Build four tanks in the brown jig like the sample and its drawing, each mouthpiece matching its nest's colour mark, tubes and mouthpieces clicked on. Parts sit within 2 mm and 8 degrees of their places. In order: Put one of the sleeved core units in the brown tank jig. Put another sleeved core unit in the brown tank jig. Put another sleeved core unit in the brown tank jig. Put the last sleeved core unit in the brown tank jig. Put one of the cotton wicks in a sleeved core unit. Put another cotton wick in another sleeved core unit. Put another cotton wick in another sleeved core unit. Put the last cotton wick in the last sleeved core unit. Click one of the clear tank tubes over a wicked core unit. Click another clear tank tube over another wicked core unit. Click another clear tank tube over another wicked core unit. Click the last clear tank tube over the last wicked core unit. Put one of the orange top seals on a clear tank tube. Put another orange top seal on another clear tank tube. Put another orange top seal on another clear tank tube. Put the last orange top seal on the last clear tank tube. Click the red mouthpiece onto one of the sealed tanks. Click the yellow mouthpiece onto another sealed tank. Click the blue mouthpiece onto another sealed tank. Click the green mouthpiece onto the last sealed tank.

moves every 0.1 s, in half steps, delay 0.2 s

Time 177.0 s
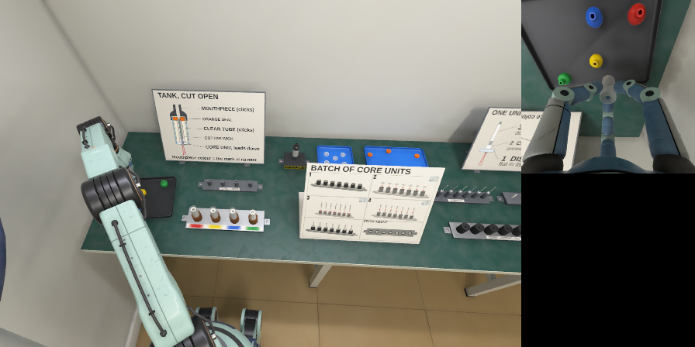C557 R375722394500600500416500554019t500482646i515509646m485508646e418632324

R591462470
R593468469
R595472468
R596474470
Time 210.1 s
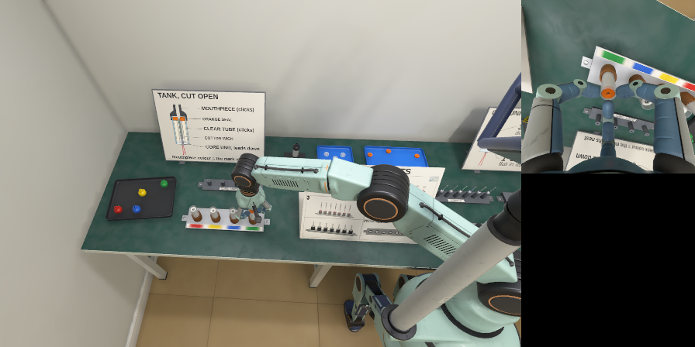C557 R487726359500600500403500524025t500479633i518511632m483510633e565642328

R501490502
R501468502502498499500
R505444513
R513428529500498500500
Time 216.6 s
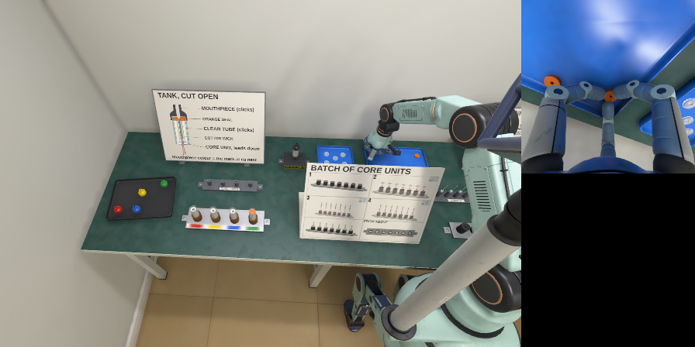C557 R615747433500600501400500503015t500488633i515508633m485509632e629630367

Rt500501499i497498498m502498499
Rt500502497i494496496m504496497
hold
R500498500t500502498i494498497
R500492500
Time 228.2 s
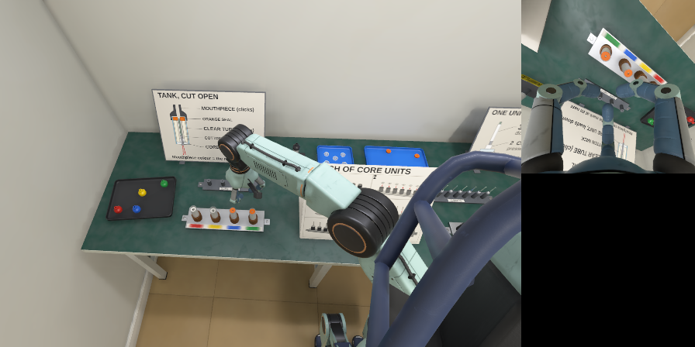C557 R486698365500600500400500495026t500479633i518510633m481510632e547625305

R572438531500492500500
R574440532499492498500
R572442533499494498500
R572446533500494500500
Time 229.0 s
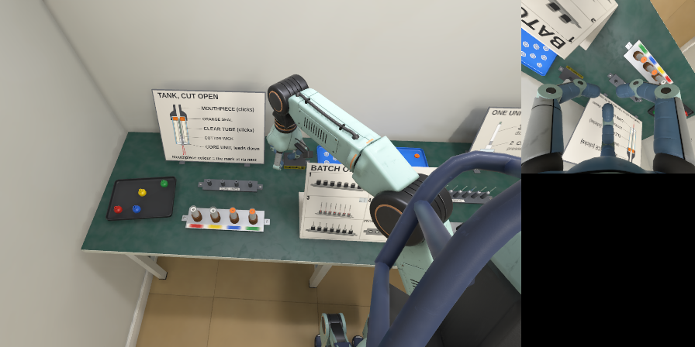C557 R515674378499600500401499484026t500479633i518510633m481510632e563615306

hold
hold
hold
B500498500
B500494500
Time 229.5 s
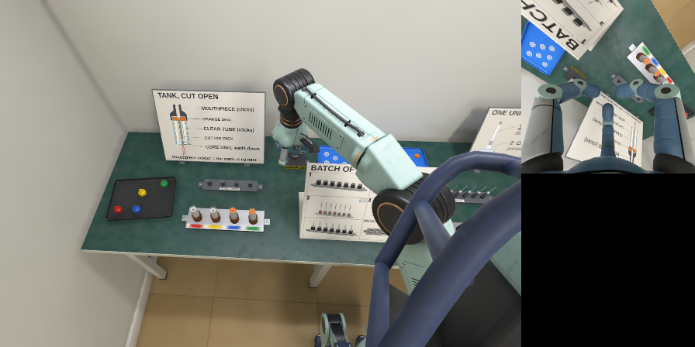C557 R517673379500600500401500484026t500479633i518510633m481510632e563615306

B500489500
B500483500
B500477500
B500473500
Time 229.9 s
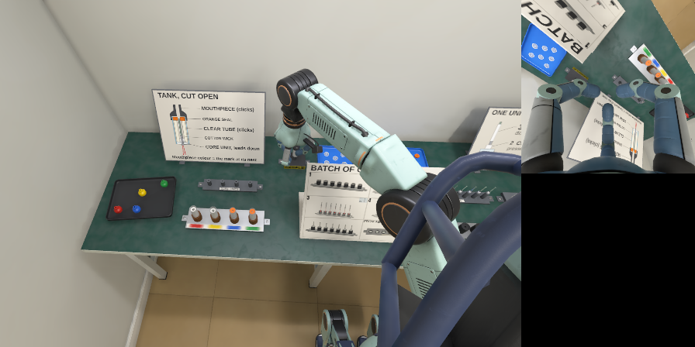C557 R521673378500600499401500484026t500479633i518510633m481510632e568615306

B500469500
B500467500
B499466500
B499465500
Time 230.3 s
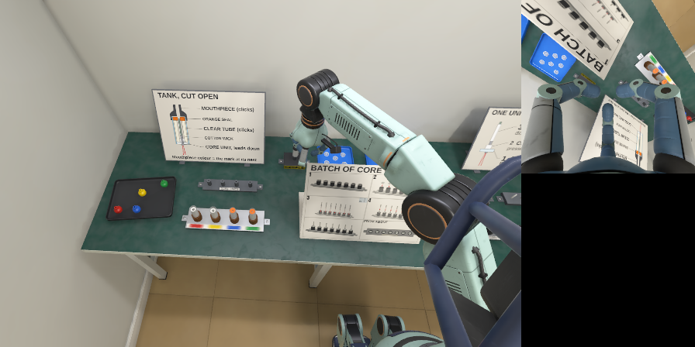C557 R534673378500600499401500484026t500479633i518510633m481510632e581615305

B500465500
B500468500
B500470500
B500474500
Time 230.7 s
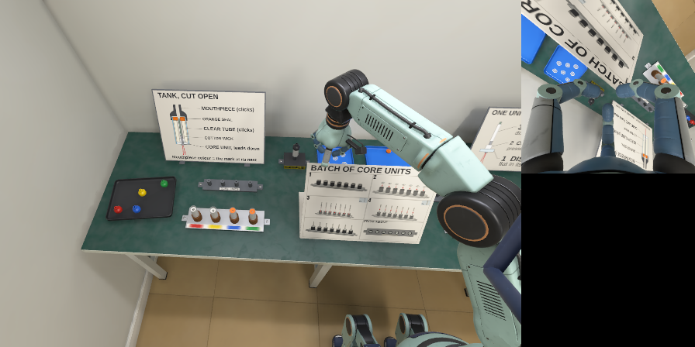C557 R550673377500600499401500484026t500479633i518510633m481510632e596615305

B500478501
B500483501
B500489500
hold
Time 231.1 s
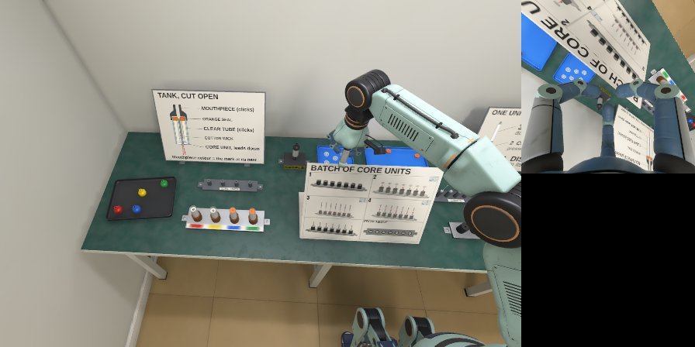C557 R559673377500600500401500483026t500479633i518510633m481510632e606615304

B507499500
B521500500
R500502506500500500500 B536499500
B547498500
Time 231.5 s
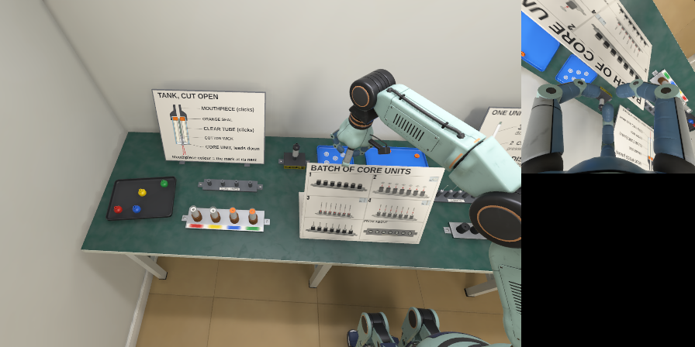C557 R560672379500600500401500483026t500479633i518510633m481510632e607615308

B551497500
B546498500
B534498500
B518499500
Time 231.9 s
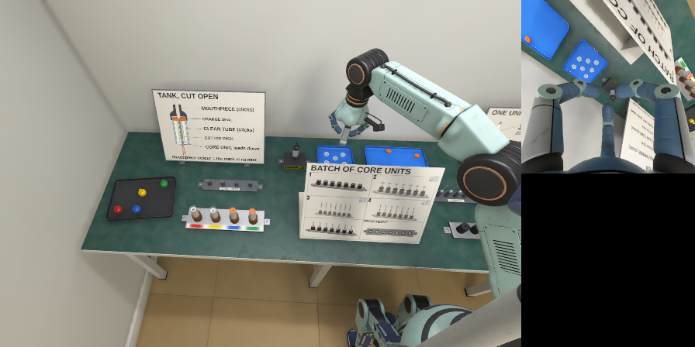C557 R562673402500600500401500483026t500479633i518510633m481510632e609615328

hold
hold
hold
hold
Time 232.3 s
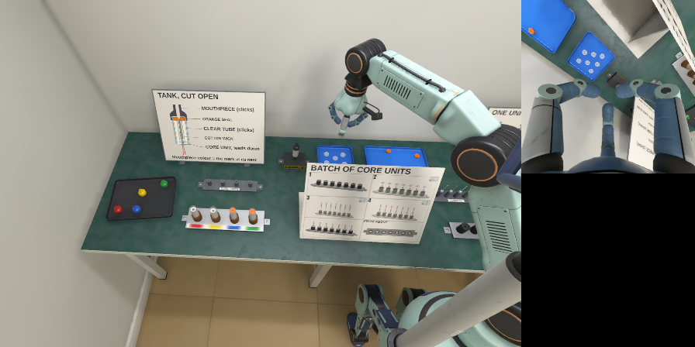C557 R562673405500600500401500483026t500479633i518510633m481510632e610615333

hold
hold
hold
R518510508500498500500
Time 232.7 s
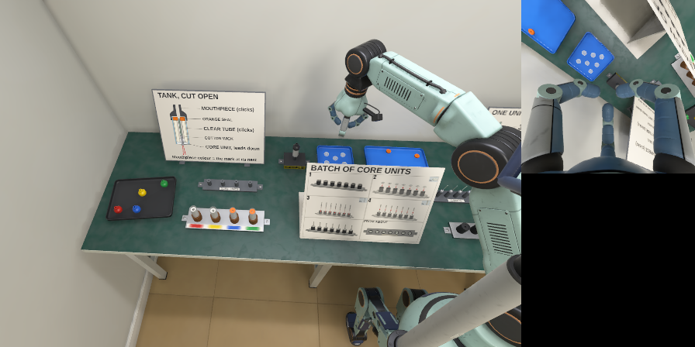C557 R562673405500600500401500483026t500479633i518510633m481510632e610615333

R541522517500496500500
R560532524500494500500
R576542531500494500500
R584550535500492500500
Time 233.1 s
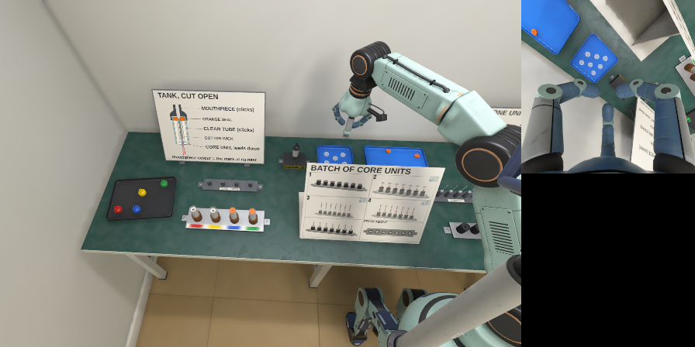C557 R570677409500600500402500481026t500479633i518510633m481510632e613614334

R586552534500492500500
R586552534500492500500
R584554535500492500500
R581558533500492500500
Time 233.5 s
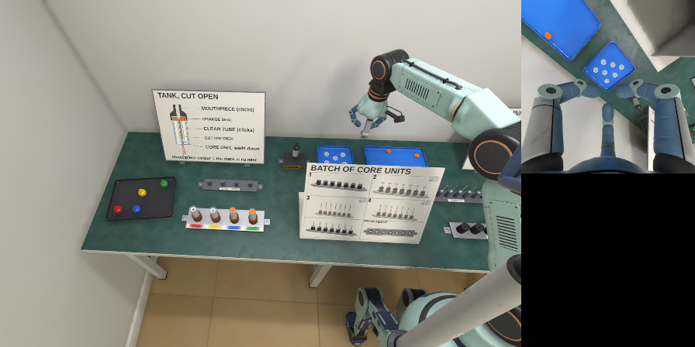C557 R589688417500600500403500475026t500479633i518510633m481510632e621614337

R580560532502492499500
R580562532502492499500
R576562531502492499500
R573566530500492500500
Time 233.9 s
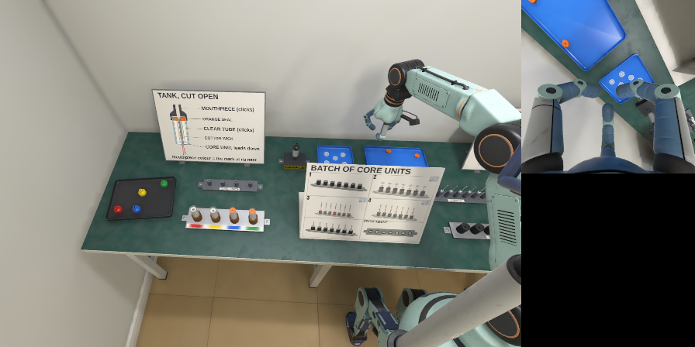C557 R607702424500600500405499469026t500479633i518510633m481510632e628618342

R573570530500494500500
R569574529502494499500
R563578525502492499500
R555584522502492499500
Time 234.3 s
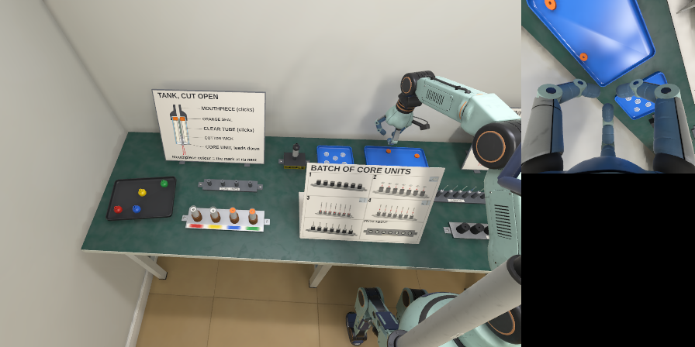C557 R622717431499600499407499464026t500479633i518510633m481510632e634626349

R546588519502492499500
R531580514501494497500
R517566506500496500500
R507544502500496500500
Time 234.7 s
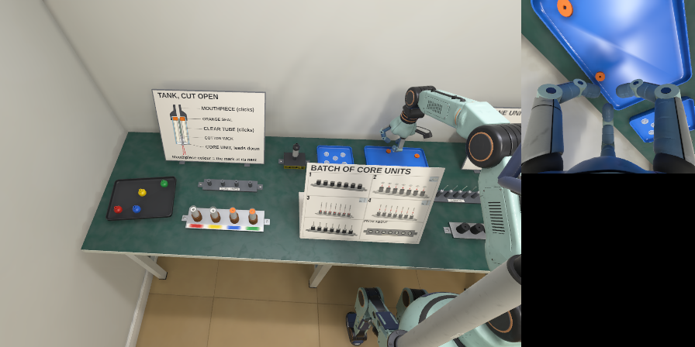C557 R633735435500600500409500458026t500479633i518510633m481510632e637637356

R502524499502498499500
R498512501
R500506500
R500504500
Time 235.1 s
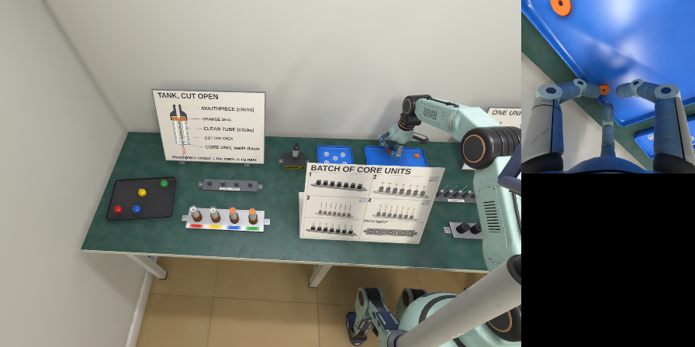C557 R633742435500600500410500457026t500479633i518510633m481510632e638640358

hold
hold
hold
R499502503
R499508503
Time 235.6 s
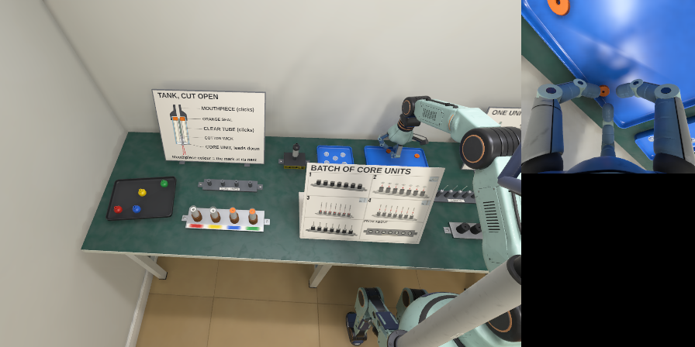C557 R633743435500600500410500457026t500479633i518510633m481510632e638640358

R498514501
R500516500
R500514500
R500514500
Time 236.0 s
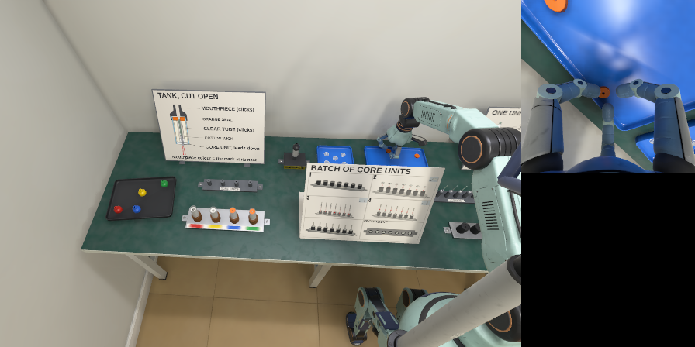C557 R633745435500600500410500457026t500479633i518510633m481510632e638642359

R500510500
R500506500
Rt500499500
Rm500500501
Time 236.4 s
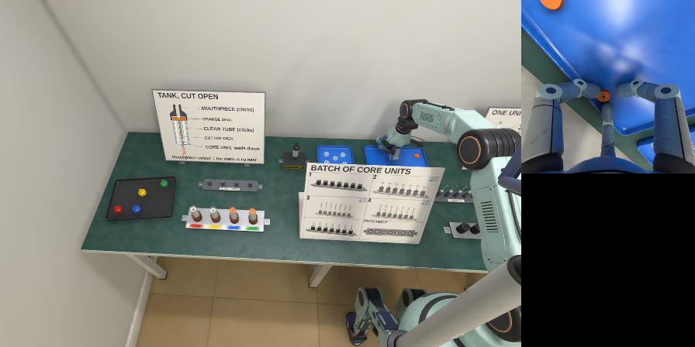C557 R633747435500600501410501457026t500479633i518510633m482510632e638643359

Rt500499500
hold
Rt500505500i495497499m504498500
Ri495497500
Rm505497500
Rt500503500i496498500m502499500
Rt500503501i495497500m499500500
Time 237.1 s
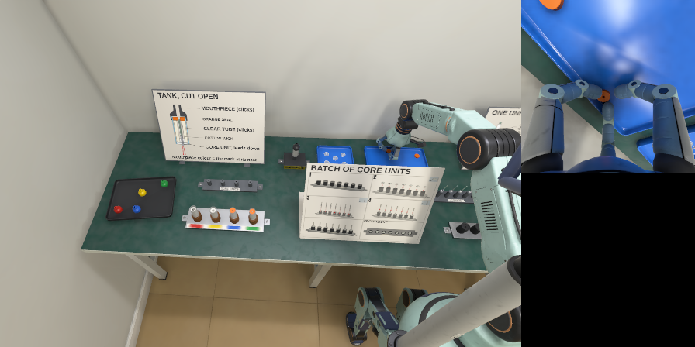C557 R633747435500600501410500457018t500484632i514508633m485509633e638643359

Rt500503501
Rt500503501i495497500
Rt500504501i495497500
Rt500504501i495497500
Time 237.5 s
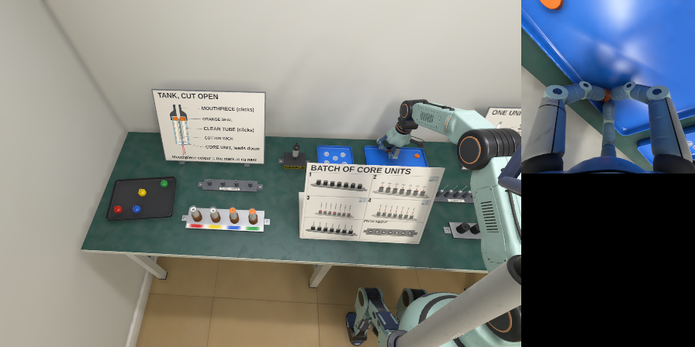C557 R633747435500600501410500457012t500487632i510505633m485510633e638643359

Rt500504501i499500500
Rt500504501i500500499
Rt500504501
Rt500500499i495497497m503498498
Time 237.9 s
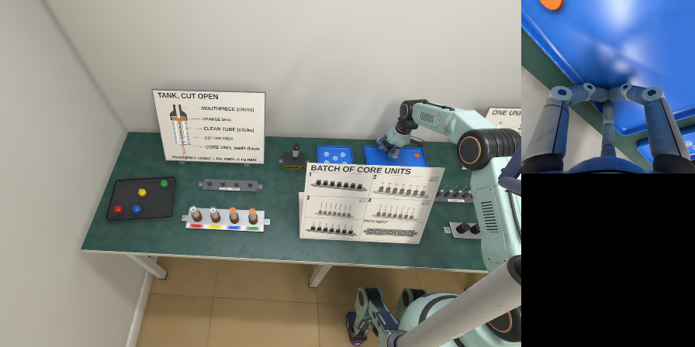C557 R633747435500600501410500457007t500492632i507504634m485510633e638643359

Rt500501498i492495495m505496497
hold
R500498500t500502499m505497498
R500490500
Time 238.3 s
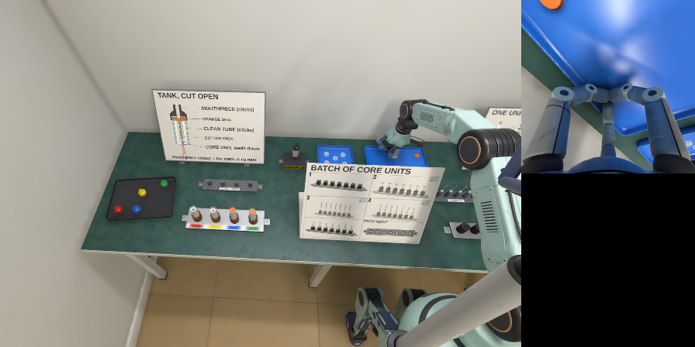C557 R633747435500600500410500457003t500493631i505504633m487508632e638643359

R500484500
R499482498
R500478500t500503501i499498500m502499502
R500468500
